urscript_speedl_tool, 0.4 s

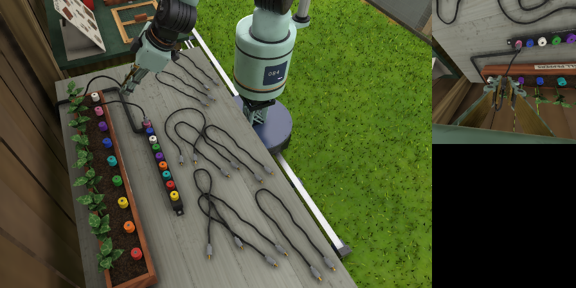R -307 718 816, -59 81 6, 7 12 -99, 13. Camera 930, 0 79 62, 100 0 0

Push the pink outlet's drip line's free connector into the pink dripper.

speedl(in_tool([-0.091, -0.010, 0.082, -0.21, -0.39, -0.09]), a=5)
rq_move(255)
